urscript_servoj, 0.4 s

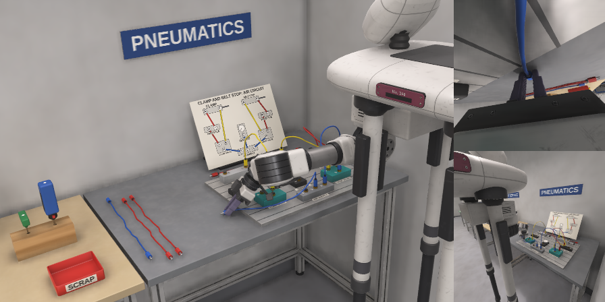R joints -92 95 114 129 141 80 -112, 609 308 16, 30 57 -77, -89 46 0, 14. Torso joints 676. Base. Camera -708 1072 892, 79 -47 -39, -53 -85 -6
servoj([-1.6033, 1.6599, 1.9817, 2.2536, 2.4604, 1.4021, -1.9547])
rq_move(222)
set_torso([0.676])
set_base([0.000, 0.000, 0.0000])

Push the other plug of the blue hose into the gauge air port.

servoj([-1.6107, 1.6867, 1.9531, 2.2659, 2.4246, 1.4005, -1.9471])
rq_move(254)
set_torso([0.680])
set_base([0.000, 0.000, -0.0002])
